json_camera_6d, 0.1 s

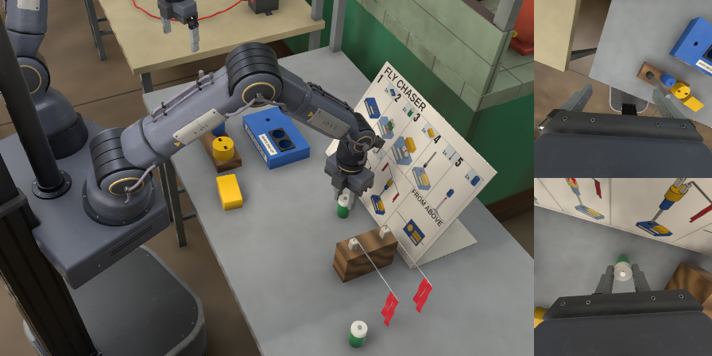R 191 53 1391, 0 68 74, 70 53 -49, 32. L -232 -378 1531, -1 68 73, 69 53 -49, 110. Base. Camera 1109, 1 -68 -73
{"right": {"position": [0.191, 0.053, 1.391], "rotation": [0.718, -0.513, 0.470, 0.696, 0.528, -0.487], "gripper": 0.032}, "left": {"position": [-0.232, -0.378, 1.531], "rotation": [0.720, -0.504, 0.478, 0.694, 0.531, -0.485], "gripper": 0.110}, "base": [0.000, 0.000, 0.000]}

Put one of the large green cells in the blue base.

{"right": {"position": [0.189, 0.041, 1.383], "rotation": [0.718, -0.512, 0.471, 0.696, 0.529, -0.486], "gripper": 0.023}, "left": {"position": [-0.232, -0.378, 1.531], "rotation": [0.720, -0.505, 0.477, 0.694, 0.531, -0.486], "gripper": 0.110}, "base": [0.000, 0.000, 0.000]}
